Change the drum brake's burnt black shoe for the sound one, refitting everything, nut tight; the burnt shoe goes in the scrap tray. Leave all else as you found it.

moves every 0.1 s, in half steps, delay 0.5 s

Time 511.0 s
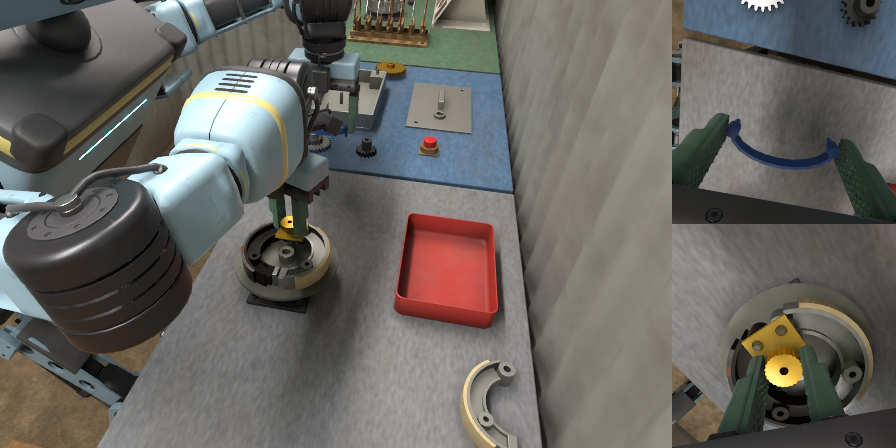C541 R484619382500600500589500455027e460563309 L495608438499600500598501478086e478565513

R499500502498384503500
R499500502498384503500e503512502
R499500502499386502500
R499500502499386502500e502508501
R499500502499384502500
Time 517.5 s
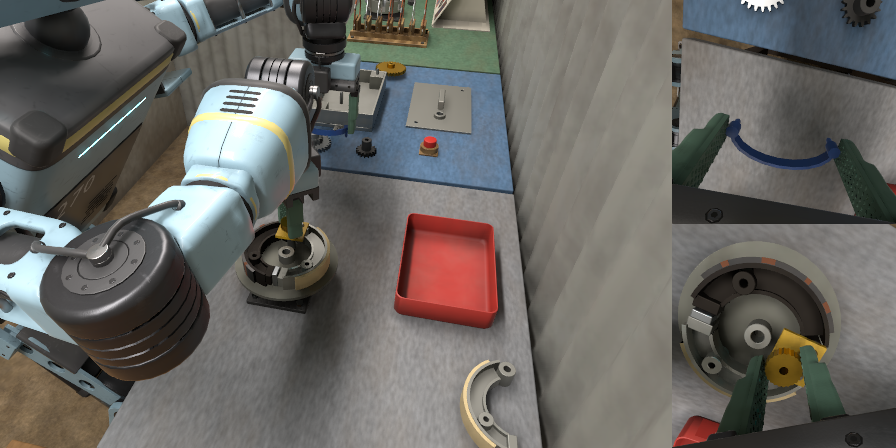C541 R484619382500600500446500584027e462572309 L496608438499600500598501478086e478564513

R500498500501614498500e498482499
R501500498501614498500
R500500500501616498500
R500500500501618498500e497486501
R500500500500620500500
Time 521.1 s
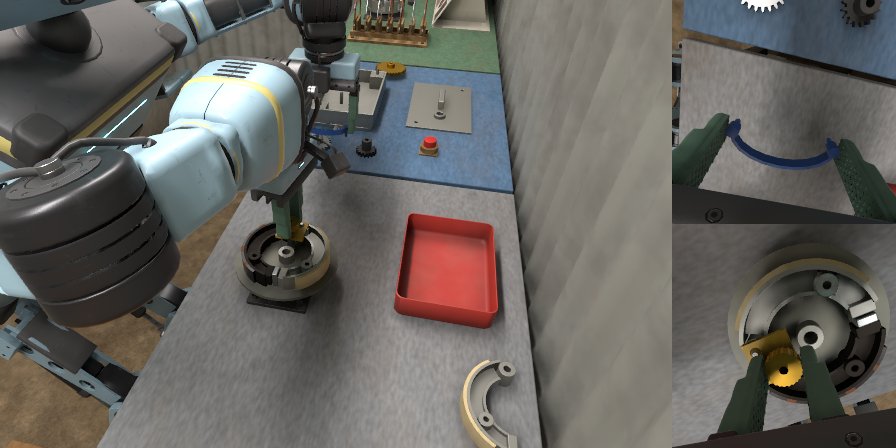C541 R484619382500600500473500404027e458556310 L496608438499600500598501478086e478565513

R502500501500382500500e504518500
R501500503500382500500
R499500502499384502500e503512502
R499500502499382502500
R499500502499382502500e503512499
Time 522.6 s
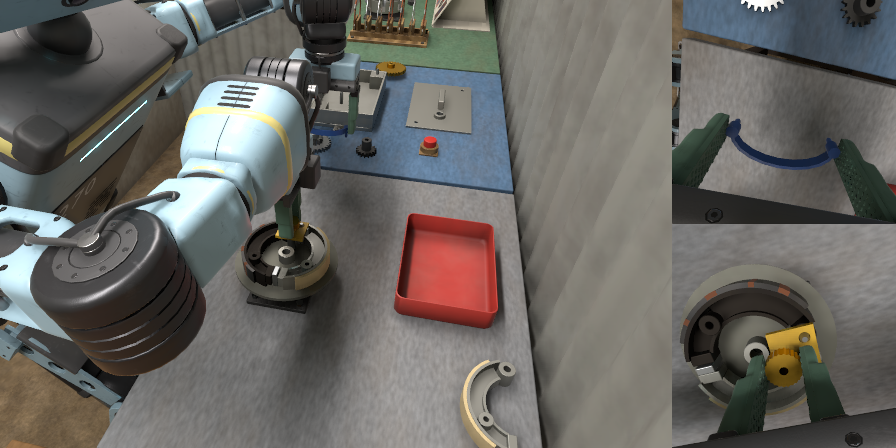C541 R484619382500600500513500599027e461570309 L496608438499600500598501478086e478565513

R500494500500474500500
hold
hold
hold
R500494500
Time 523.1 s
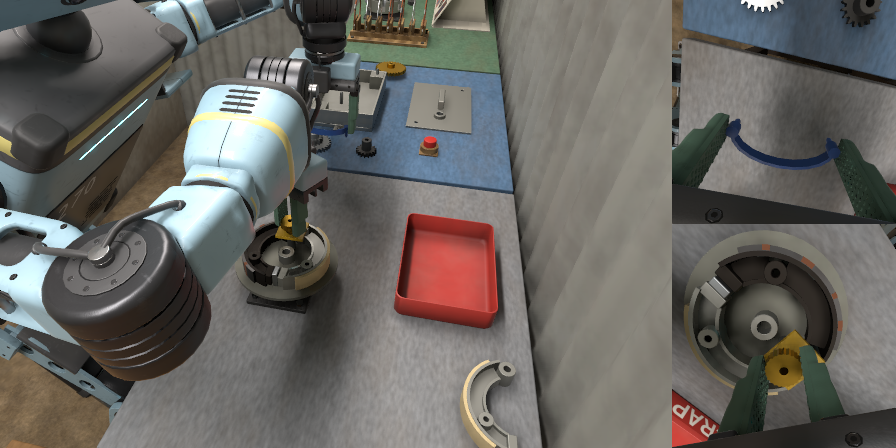C541 R484619382500600500419500559027e462572310 L496608438499600500598501478086e478565513

R500488500
R499480502
R502476501500502500500
R518476497500516500500
R541480495500534500500
R573488494500560500500e504482517
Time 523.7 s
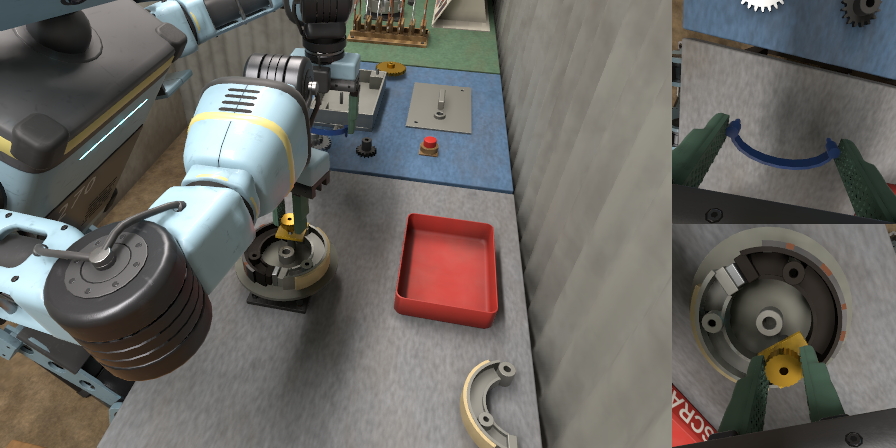C541 R484618382500600500413500549027e462572310 L496608438499600500598501478086e478565513

R595500492500580500500
R598518491501582498500
R585540492499570497500
R551572494499542497500
R518600497e504548498
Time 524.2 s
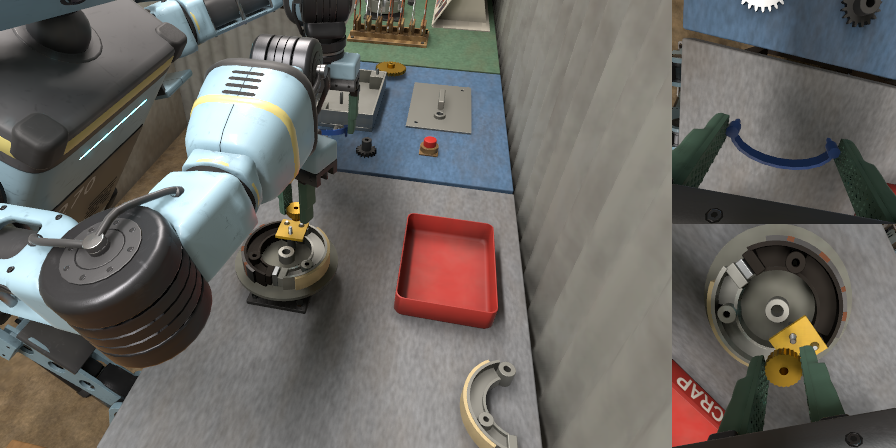C541 R488612382500600500420500560027e462570311 L495608438499600500598501478086e478565513

R501596498e499542490
R500572500
R499544502
R499524502
R500508500
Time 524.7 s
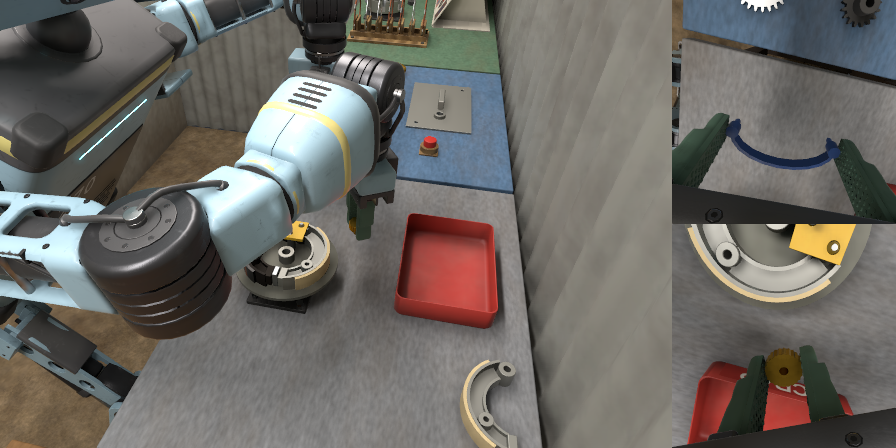C541 R510620379499600500470500595027e465573318 L496608438499600500598501478086e478565513

hold
hold
R500502500500500500518
hold
hold
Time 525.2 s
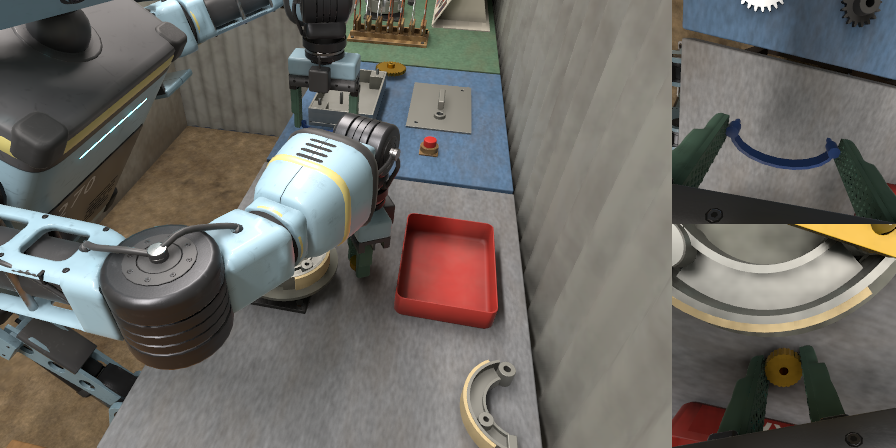C541 R510637379500600500471500596027e465581318 L496608438499600500598501478086e478565513

hold
R500490500
R500474500
R500454500
R498436499
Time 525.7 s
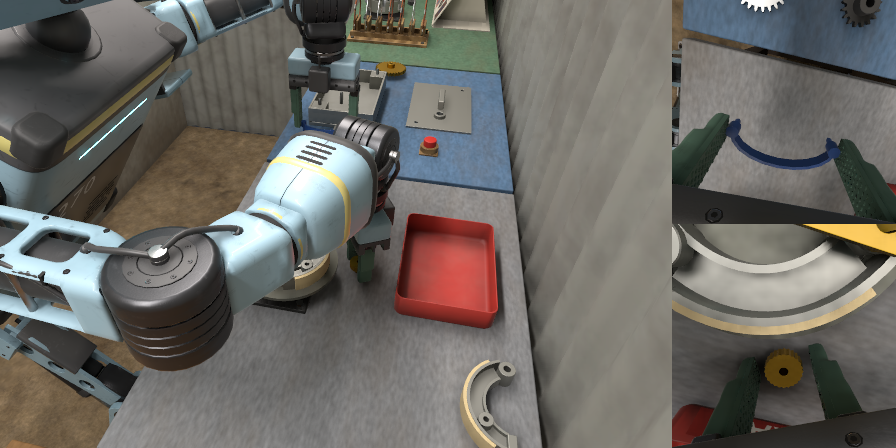C541 R510638379500600500471500596045e465581318 L496608438499600500598501478086e478565513

R494424501
R486426503500502500500e497460501
R462440507500518500505e494464491
R430464513500542500500e490470479
R411484517500554500504
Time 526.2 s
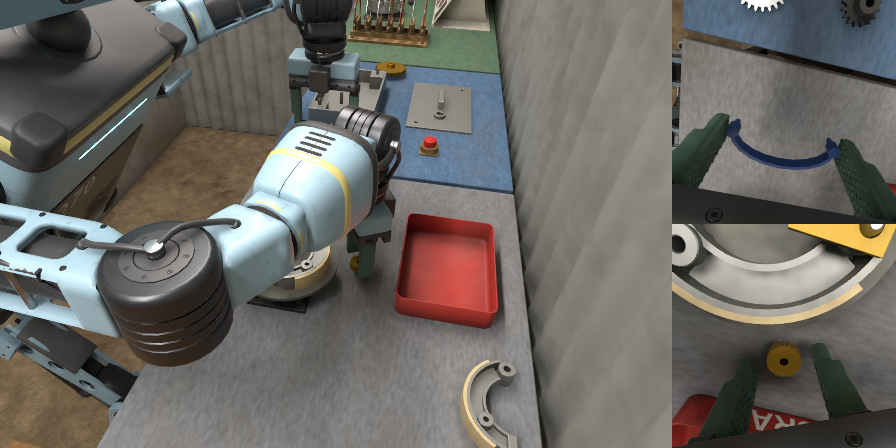C541 R510633379500600500471500596045e465579318 L496608438499600500598501478086e478565513

R409496516500554500500
R426498512500544500500
R450502508500530500500
R472502506502518501500
R489502502
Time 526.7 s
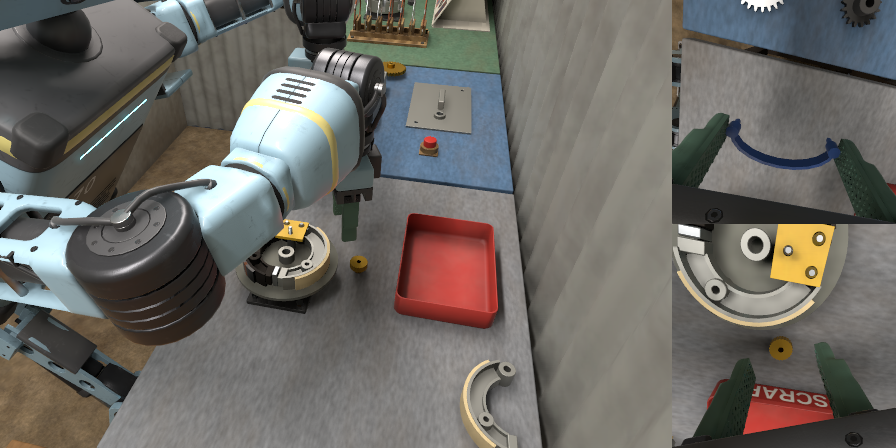C541 R502616381500600500485500599050e464569315 L496608438499600500598501478086e478565513

hold
hold
hold
R500514500
R500528500
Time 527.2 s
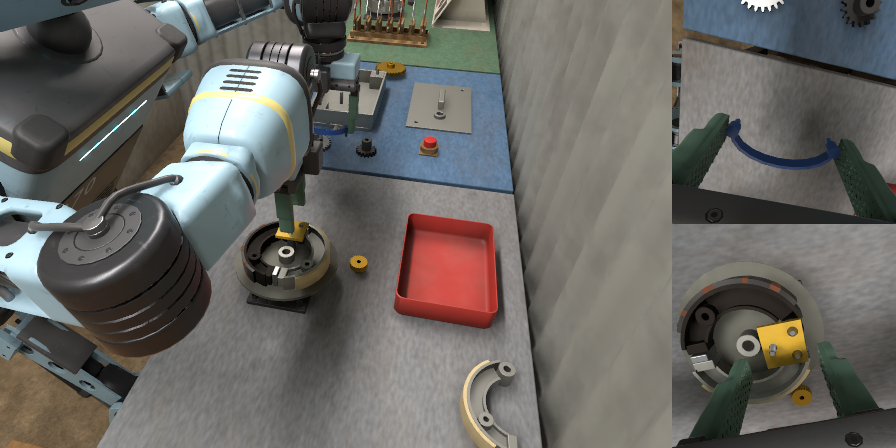C541 R485615384501600500520500598054e462568312 L496608438499600500598501478086e478565513

R500532500
R502526501
R502518501
R500508500
hold
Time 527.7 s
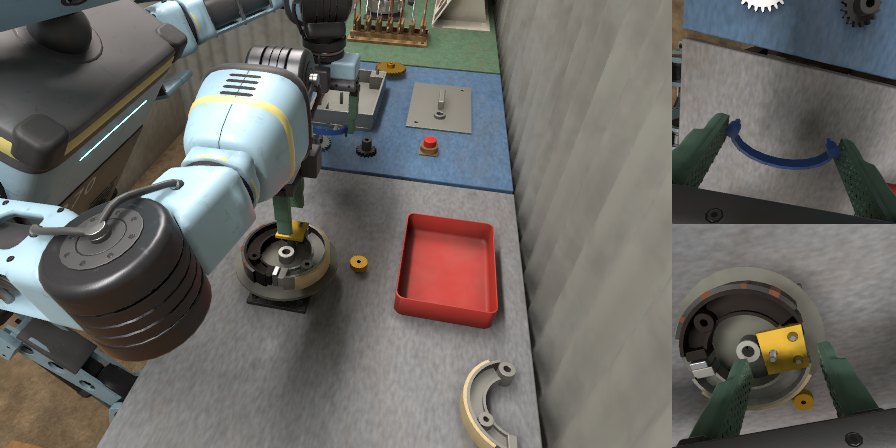C541 R484618384500600500521500598054e462568311 L496608438499600500598501478086e478565513

hold
R500500500500500500479
hold
hold
hold
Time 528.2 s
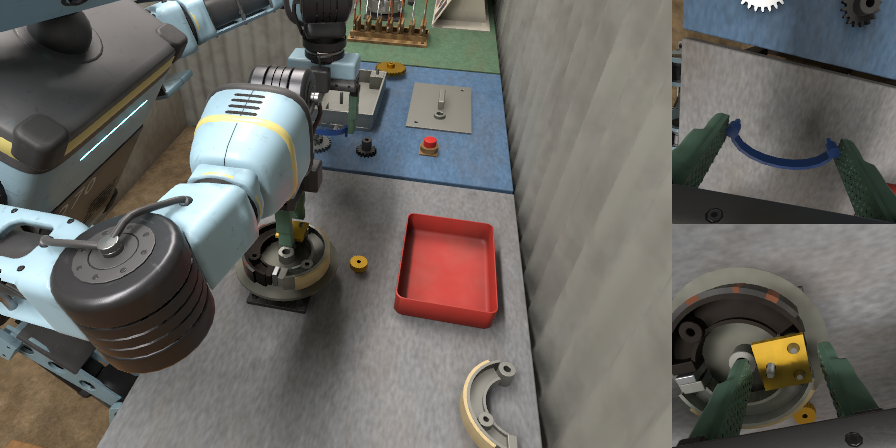C541 R484622384500600500521500598054e462572311 L496608438499600500598501478086e478565513

hold
R500500500498500499494
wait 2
R500492500
R500482500e499486502
R500468500e497478501
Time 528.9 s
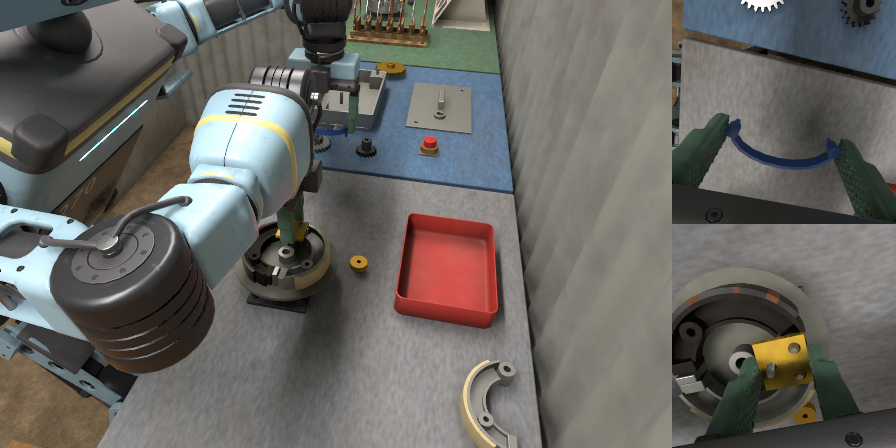C541 R484622384500600500521500598038e462572311 L496608438499600500598501478086e478565513

R502462497e496476500
R524466477
R549478453501500503500
R573490433
R586496420
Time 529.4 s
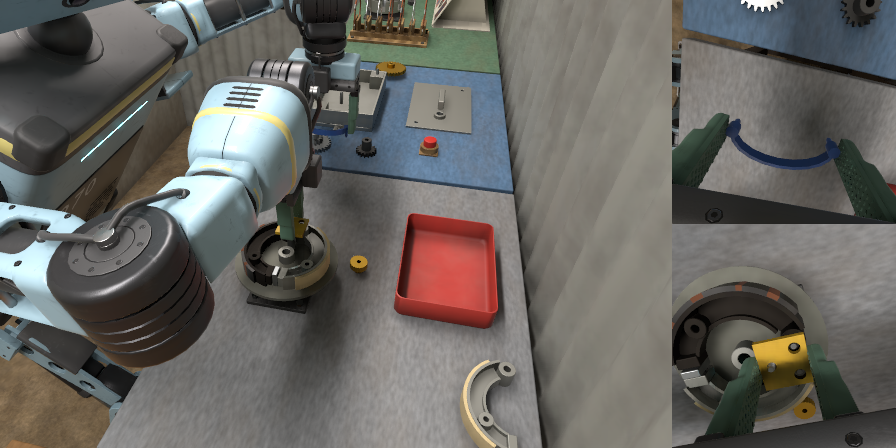C541 R484620384500600500521500598038e462570312 L496608438499600500598501478086e478565513

R588506416e491506477
R582522422e494508484
R555564450
R524600480
R505600496
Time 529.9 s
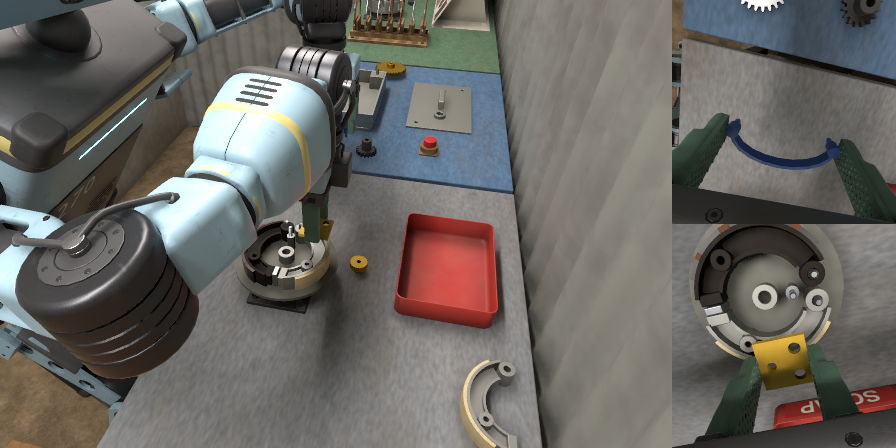C541 R497614373499600500521500598038e460568308 L496608438499600500598501478086e478565513

R500578500
R499550502
R499526502
R499510502e500498500
hold
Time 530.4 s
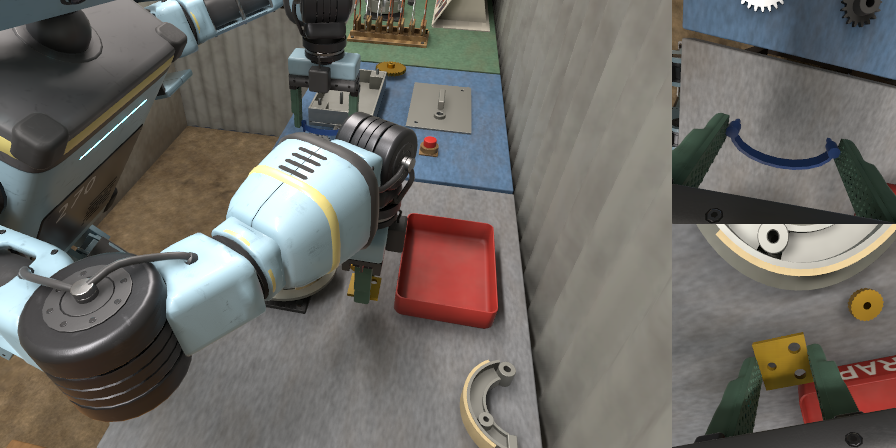C541 R511629359499600500521501598038e459575304 L496608438499600500598501478086e478565513

hold
hold
hold
R500504500
R500508500
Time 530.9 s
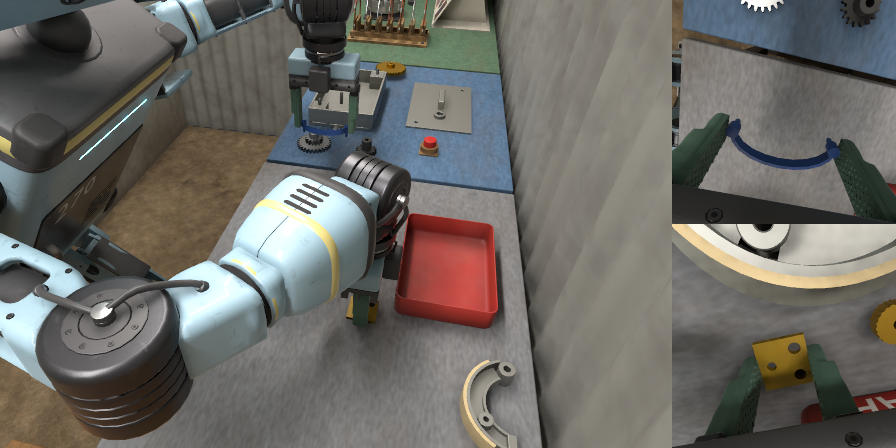C541 R511639359500600500521500598038e459582303 L496608438499600500598501478086e478565513

R500500500
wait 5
R500500500500500500517
hold
hold
hold
hold
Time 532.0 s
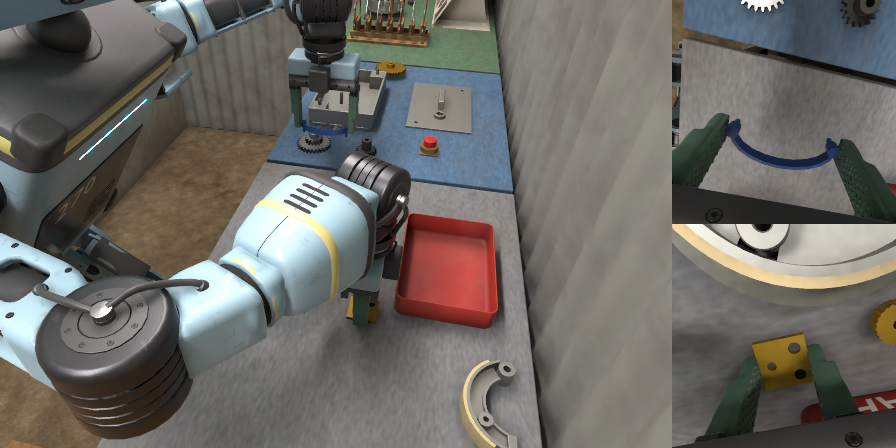C541 R511639359500600500521500598038e459581303 L496608438499600500598501478086e478565513

R500488500
R500468500
R500442500
R499422502
R492418505500506500500
R480422509500514500497e496458500
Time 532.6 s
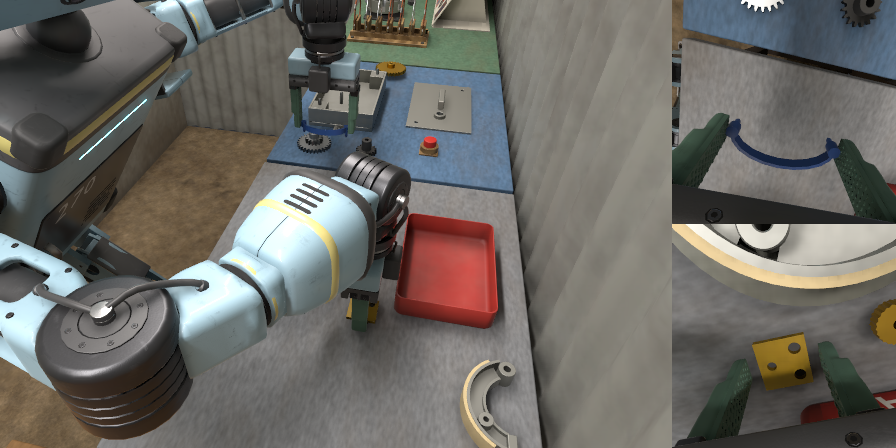C541 R511639359500600500521500598055e459581303 L496608438499600500598501478086e478565513

R463444517500536500500e489442495 Le500500500
R446472525500566500500e485440493
R435492532500586500497e482444491
R428500535500590500500e486456496
R426500534500588500497e488462500
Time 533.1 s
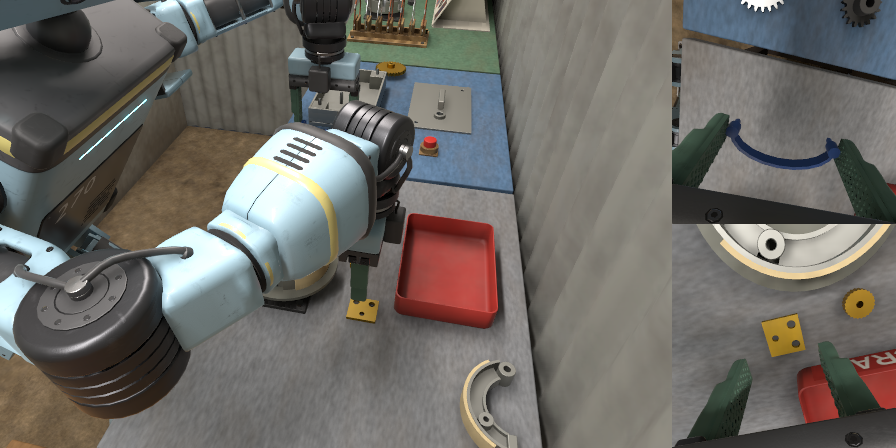C541 R510621360500600500524500597055e459574303 L496608438499600500598501478086e478565513

R425500536501590498500e489464502
R427500537501590498500e491466506
R427502537500588500500e495470511
R429502533500584500497e497470517
R442502527500568500500e496472514
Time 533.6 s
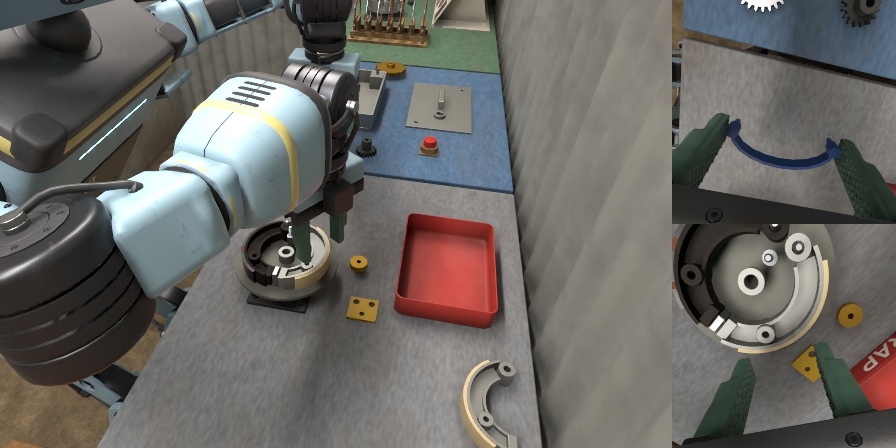C541 R494615368500600500579500562046e455560302 L496608438499600500598501478086e478565513

R462500519500548500500
R482500510502526501500
hold
hold
R500512500
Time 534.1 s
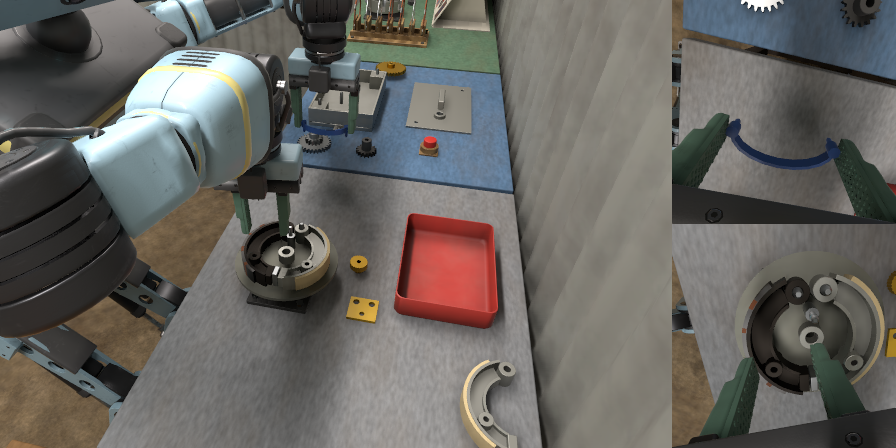C541 R474615378500600499599500487043e453551305 L496608438499600500598501478086e478565513

R500526500
R500538500
R500544500
R500538500
R500528500
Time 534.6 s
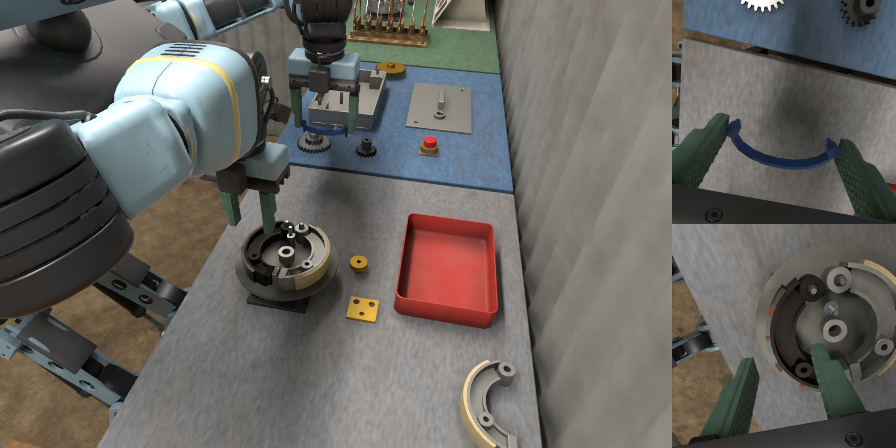C541 R471616380500600500596500471043e453548306 L496608438499600500598501478086e478565513

R500516500
R500508500
hold
hold
R500500500500500500478
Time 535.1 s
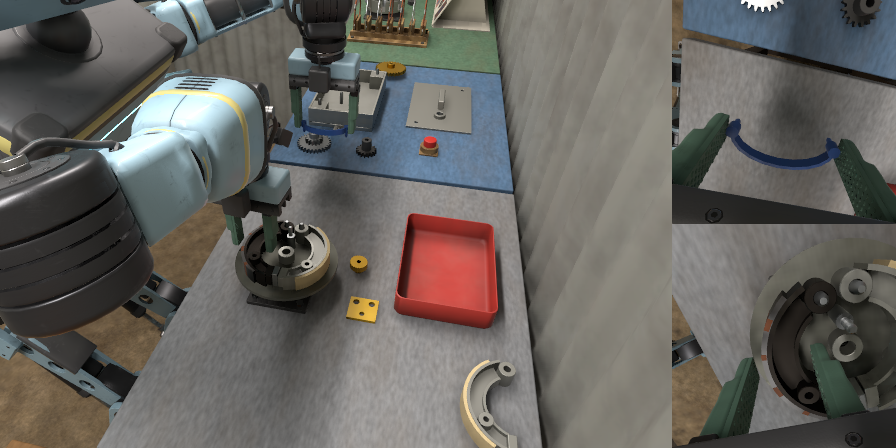C541 R470625379500600500596500471043e455553306 L496608438499600500598501478086e478565513

hold
hold
hold
hold
R500500500500500500492
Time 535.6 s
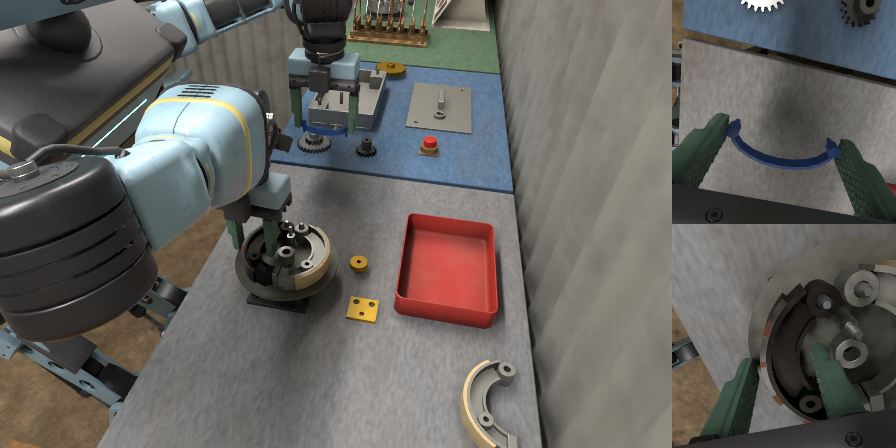C541 R470627380500600500596500471042e456555306 L496608438499600500598501478086e478565513

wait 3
Re504516498
Re508532495
R500498500e507532493
R500486500e502514497
R500470500
R500450500
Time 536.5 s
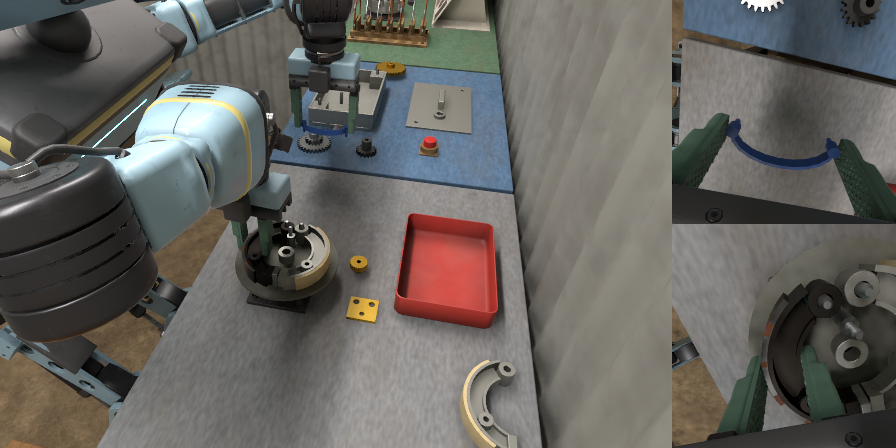C541 R470627380500600500596500471027e456555306 L496608438499600500598501478086e478565513

R506438502
R540450500
R579472498
R604488497e514506526
R614496499e520508536
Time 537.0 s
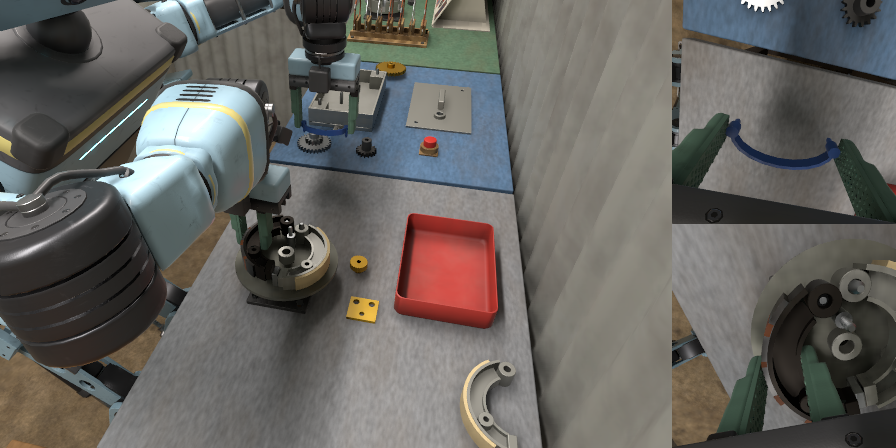C541 R470623379500600500596500471027e457559305 L496608438499600500598501478086e478565513

R620498498e521510542
R618500497e523512550
R620500498
R617500498
R603500499
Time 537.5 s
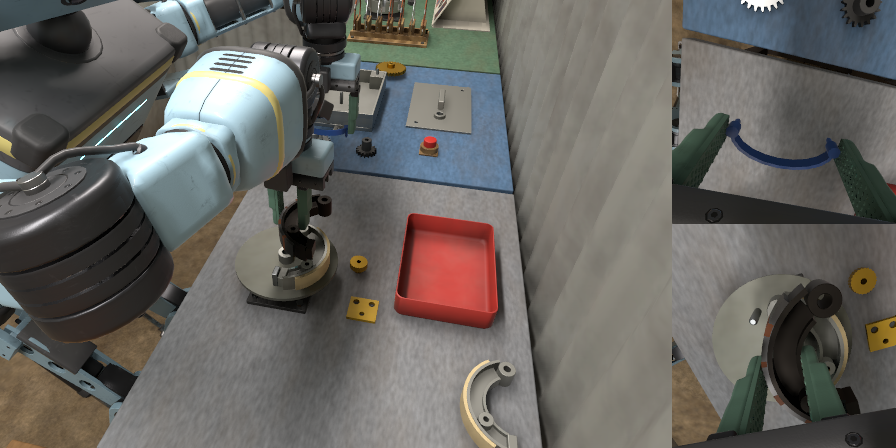C541 R488614379499600500596501471027e457557308 L496608438499600500598501478086e478565513

R585500500
R577500499
R567512499501500498500
R554526501
R542534501
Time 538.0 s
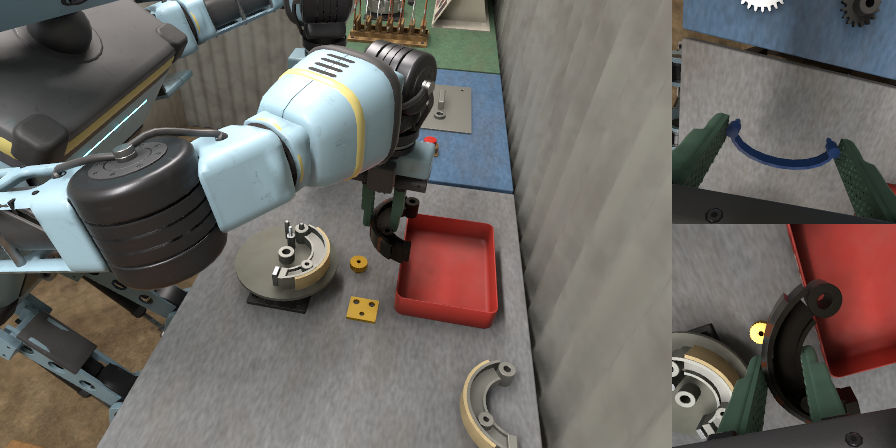C541 R520614378499600500596501471027e464561323 L496608438499600500598501478086e478565513

R525536502
R509532501
R503518499
R500506500
hold
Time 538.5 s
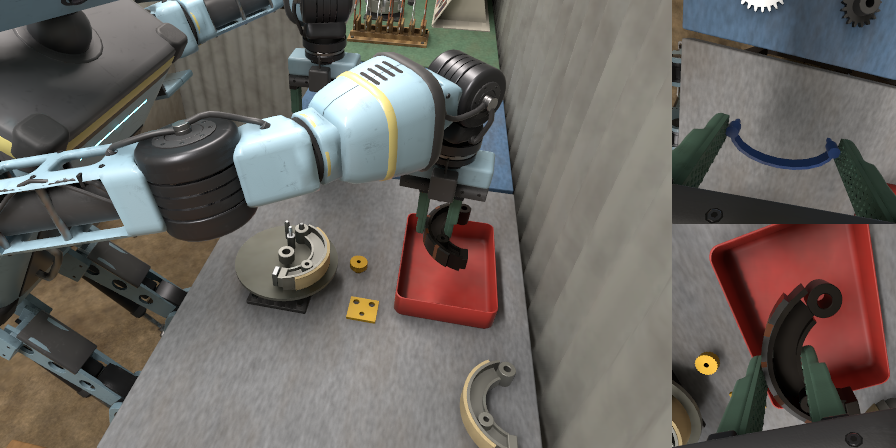C541 R538618377499600500596501471027e468567343 L496608438499600500598501478086e478565513

hold
R500520500
R501542498
R501556498e503524492
R501554498e504518498
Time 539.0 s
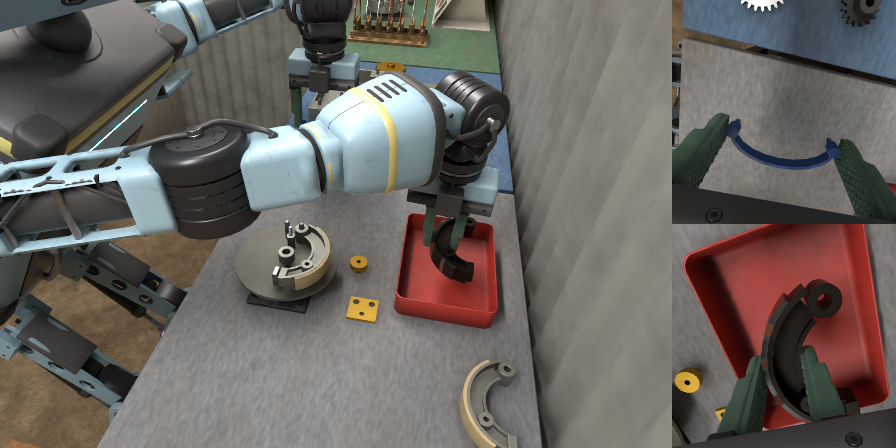C541 R540623377500600500596500471027e468572349 L496608438499600500598501478086e478565513

R500540500e503516499
R502520501
R500506500
hold
hold
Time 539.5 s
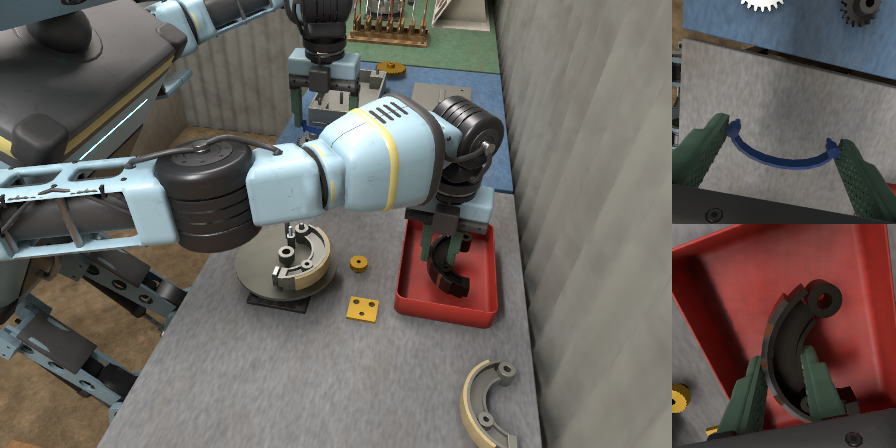C541 R540632377500600500596500471027e469575348 L496608438499600500598501478086e478565513

hold
R500502500
R500506500
R500498500
R500498500
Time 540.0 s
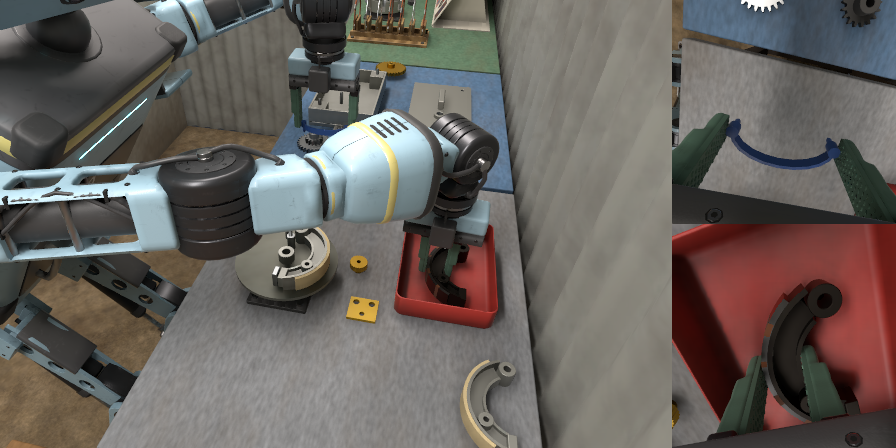C541 R540637377500600500596500471027e469578347 L496608438499600500598501478086e478565513

hold
hold
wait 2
R500500500500500500516
hold
hold
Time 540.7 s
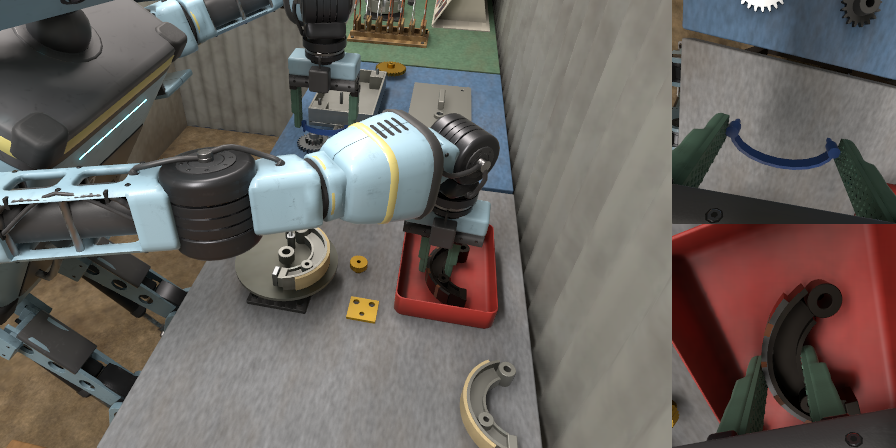C541 R540637377500600500596500471027e469578347 L496608438499600500598501478086e478565513

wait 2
R500486500
R500468500
R500448496
R501440484
R503454450
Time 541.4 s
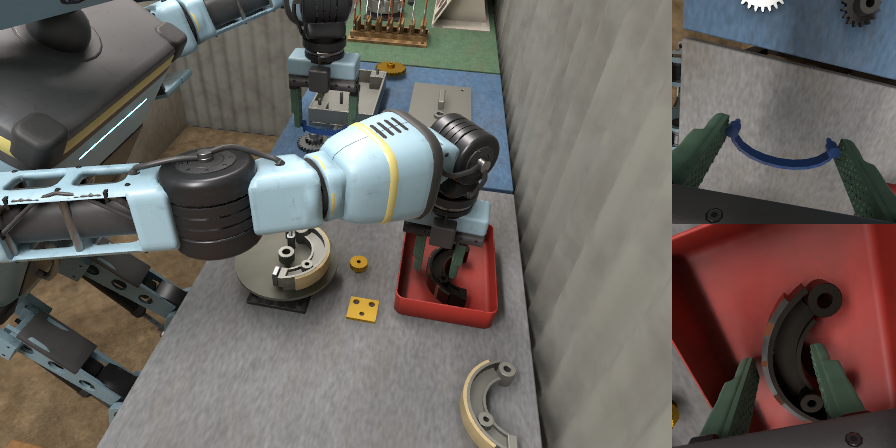C541 R540637377500600500596500471043e469578347 L496608438499600500598501478086e478565513

R507482414
R510500390
R511504386e495496433
R509504385500498500500
R511502386
